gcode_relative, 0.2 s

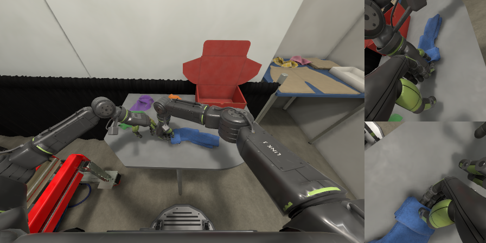R 491 61 800, 10 -54 -84, -14 82 -55, 3, tips 16 41 122, 21 59 124, 4 60 124, -12 57 121, -27 59 110. L 453 177 878, 0 0 -100, -37 93 0, 41, tips 15 -19 124, 21 -75 125, 4 -75 125, -13 -75 122, -28 -77 109. Base. Head 0 48. Camera 102 3 1361, 67 0 -74, 0 -100 0

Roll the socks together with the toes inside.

T1 G91 G1 X0.3 Y-1.3 Z0.4 A0.0 B0.0 C0.0 S0.0
T1 M100 (thumb) 0.2 1.0 -0.2
T1 M100 (index) -0.3 -1.1 0.0
T1 M100 (middle) -0.1 -1.1 -0.3
T1 M100 (little) 0.1 -1.2 0.0
T2 G91 G1 X0.0 Y0.0 Z0.0 A0.0 B0.0 C0.0 S41.0
